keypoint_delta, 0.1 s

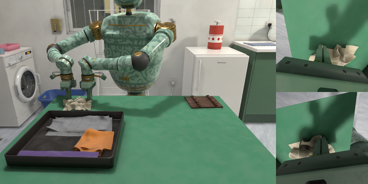R -390 466 1109, 0 100 -2, -4 2 100, 2. L -271 466 1096, 0 100 0, -10 0 -99, 3. Base. Camera 479, 0 36 93, 100 1 0

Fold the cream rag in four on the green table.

R500502499500499503500499494 L500501499500501495501501504 B500500500
